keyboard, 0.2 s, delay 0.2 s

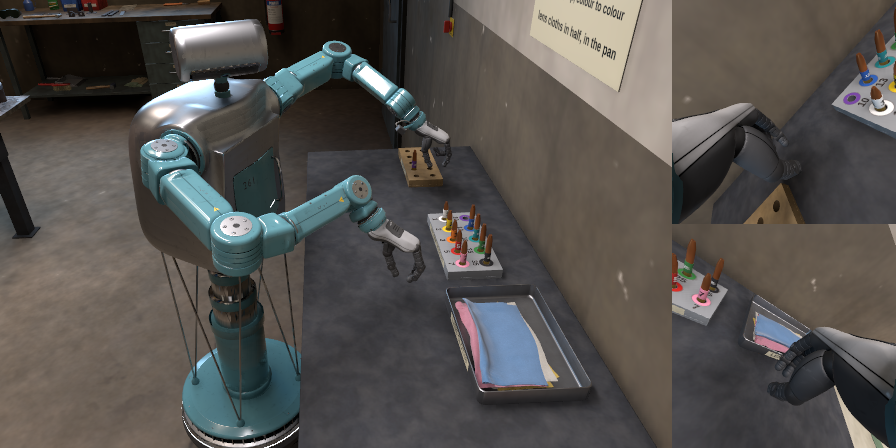R 133 724 959, 7 100 -3, 92 -7 -39, 20, tips 15 29 124, 21 64 125, 4 64 125. L 297 716 1510, 9 100 -1, -99 9 13, 16, tips 15 -26 125, 15 -69 125, 6 -44 74. Base. Camera 846, -1 52 85, 100 3 0

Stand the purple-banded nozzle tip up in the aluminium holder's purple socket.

L> a14 f1 w42 q3 x1
